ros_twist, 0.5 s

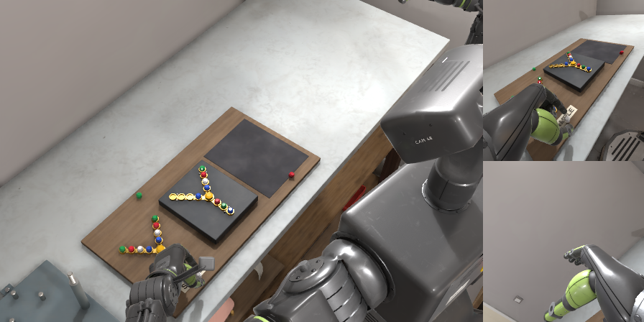R 367 -255 489, 30 95 6, 95 -30 7, 96, tips 15 -12 123, 21 106 124, 4 106 125, -13 107 122, -28 104 102. L 325 247 43, -14 -42 -89, -94 33 -1, 11, tips 15 -29 124, 15 -65 125, 6 -44 74, -10 -40 66, -21 -40 60. Camera -157 536 1093, 48 -41 -78, -65 -76 0

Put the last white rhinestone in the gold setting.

right_twist: {linear: {x: 0.001, y: 0.000, z: 0.000}, angular: {x: 0.00, y: 0.00, z: 0.00}}
right_gripper: {position: 0.096}
right_thumb: {thumb_x: 0.000, thumb_y: 0.000, thumb_z: 0.000}
right_index: {index_x: 0.000, index_y: 0.000, index_z: 0.000}
right_middle: {middle_x: 0.000, middle_y: 0.000, middle_z: 0.000}
right_ring: {ring_x: 0.000, ring_y: 0.000, ring_z: 0.000}
right_little: {little_x: 0.000, little_y: 0.000, little_z: 0.000}
left_twist: {linear: {x: 0.011, y: -0.007, z: -0.031}, angular: {x: 0.00, y: 0.00, z: 0.00}}
left_gripper: {position: 0.011}
left_thumb: {thumb_x: 0.000, thumb_y: 0.000, thumb_z: 0.000}
left_index: {index_x: 0.000, index_y: 0.000, index_z: 0.000}
left_middle: {middle_x: 0.000, middle_y: 0.000, middle_z: 0.000}
left_ring: {ring_x: 0.000, ring_y: 0.000, ring_z: 0.000}
left_little: {little_x: 0.000, little_y: 0.000, little_z: 0.000}
